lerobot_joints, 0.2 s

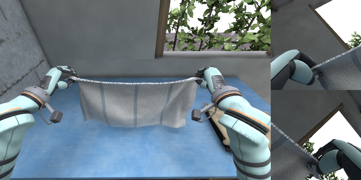R joints 32 24 -4 140 21 -87 51, 518 -213 1134, 82 0 -58, 58 0 82, 0, tips 16 33 104, 17 44 105, 3 38 105. L joints 26 33 3 136 39 -64 50, 520 207 1133, 77 -34 -54, -57 0 -82, 0, tips 13 -38 102, 18 -43 104, 7 -46 104. Torso joints 241. Base. Head 0 31. Camera 150 0 1378, 78 0 -63, 0 -100 0
{"right_j1.pos": 31.8, "right_j2.pos": 24.2, "right_j3.pos": -3.9, "right_j4.pos": 139.5, "right_j5.pos": 21.4, "right_j6.pos": -86.8, "right_j7.pos": 51.3, "right_grip.pos": 0, "right_thumb_x.pos": 16.4, "right_thumb_y.pos": 33.1, "right_thumb_z.pos": 104.1, "right_index_x.pos": 17.5, "right_index_y.pos": 44.5, "right_index_z.pos": 104.8, "right_middle_x.pos": 3.5, "right_middle_y.pos": 37.9, "right_middle_z.pos": 104.8, "left_j1.pos": 26.2, "left_j2.pos": 32.9, "left_j3.pos": 3.0, "left_j4.pos": 135.7, "left_j5.pos": 38.5, "left_j6.pos": -64.2, "left_j7.pos": 50.1, "left_grip.pos": 0, "left_thumb_x.pos": 13.1, "left_thumb_y.pos": -38.2, "left_thumb_z.pos": 101.7, "left_index_x.pos": 18.1, "left_index_y.pos": -43.4, "left_index_z.pos": 104.4, "left_middle_x.pos": 7.3, "left_middle_y.pos": -46.4, "left_middle_z.pos": 104.3, "t1.pos": 241.3, "forward.pos": 0.0, "left.pos": 0.0, "turn_left.pos": 0.0, "pan.pos": 0.1, "tilt.pos": 31.5}

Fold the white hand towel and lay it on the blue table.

{"right_j1.pos": 31.7, "right_j2.pos": 24.2, "right_j3.pos": -3.9, "right_j4.pos": 139.5, "right_j5.pos": 21.3, "right_j6.pos": -86.7, "right_j7.pos": 51.4, "right_grip.pos": 0, "right_thumb_x.pos": 19.8, "right_thumb_y.pos": 71.9, "right_thumb_z.pos": 78.0, "right_index_x.pos": 15.5, "right_index_y.pos": 19.3, "right_index_z.pos": 89.2, "right_middle_x.pos": 4.8, "right_middle_y.pos": 24.7, "right_middle_z.pos": 95.8, "left_j1.pos": 26.2, "left_j2.pos": 32.9, "left_j3.pos": 3.0, "left_j4.pos": 135.7, "left_j5.pos": 38.6, "left_j6.pos": -64.2, "left_j7.pos": 50.2, "left_grip.pos": 0, "left_thumb_x.pos": 19.1, "left_thumb_y.pos": -69.7, "left_thumb_z.pos": 79.9, "left_index_x.pos": 15.5, "left_index_y.pos": -19.1, "left_index_z.pos": 89.5, "left_middle_x.pos": 4.5, "left_middle_y.pos": -34.0, "left_middle_z.pos": 97.7, "t1.pos": 241.3, "forward.pos": 0.0, "left.pos": -0.1, "turn_left.pos": 0.0, "pan.pos": 0.1, "tilt.pos": 31.4}
